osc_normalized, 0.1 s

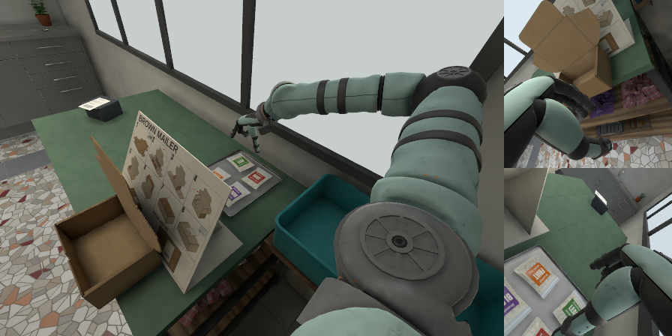R 485 -447 1039, 8 2 -100, 99 13 8, 61, tips 13 -11 103, 13 89 104, 5 36 63. L 339 239 1014, 4 -8 -100, -49 87 -9, 40, tips 13 -13 104, 18 -65 105, 3 -66 105. Base. Head -45 38. Camera 97 -61 1420, 50 -56 -66, -70 -71 6

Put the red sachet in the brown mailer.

[-0.005, -0.085, -0.106, -0.001, 0.023, -0.013, -0.51, 0.000, 0.000, 0.000, 0.000, 0.000, 0.000, 0.000, 0.000, 0.000, 0.000, 0.000, 0.000, 0.000, 0.000, 0.000, 0.00, 0.000, 0.000, 0.000, 0.000, 0.000, 0.000, 0.000, 0.000, 0.000, 0.000, 0.000, 0.000, 0.000, 0.000]
